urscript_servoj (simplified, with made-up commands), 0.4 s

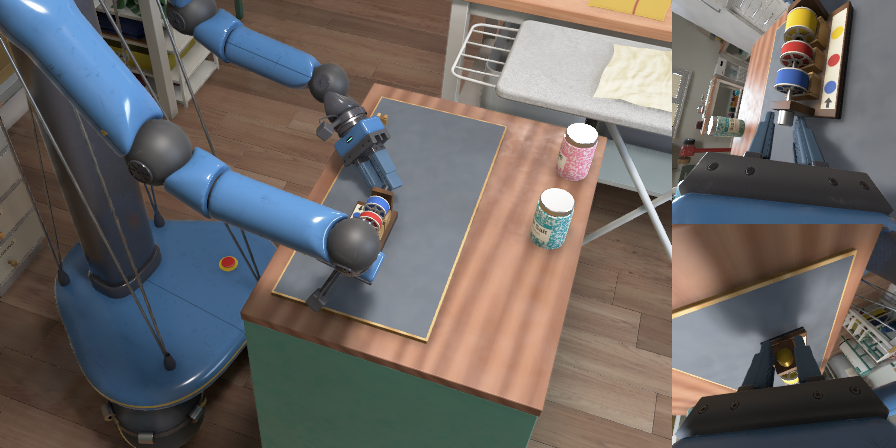R joints -6 32 56 30 -103 -88, 549 -61 55, -30 45 -84, -95 -17 25, 30. L joints 0 -15 102 39 -36 63, 516 133 57, 79 -37 -50, -56 -11 -82, 28. Torso joints 629. Base. Camera 975 -795 1069, -36 58 -73, 85 52 0
right: servoj([-0.0994, 0.5512, 0.9819, 0.5159, -1.7907, -1.5307])
right: rq_move(173)
left: servoj([-0.0023, -0.2548, 1.7743, 0.6775, -0.6219, 1.1066])
left: rq_move(178)
set_torso([0.629])
set_base([0.000, 0.000, 0.0000])

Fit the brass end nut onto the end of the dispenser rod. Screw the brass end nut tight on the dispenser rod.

right: servoj([-0.0798, 0.2159, 1.4756, 0.5608, -1.4589, -1.7503])
left: servoj([0.0411, -0.0617, 1.7854, 0.4916, -1.2516, 1.5437])
set_base([0.000, 0.000, 0.0005])
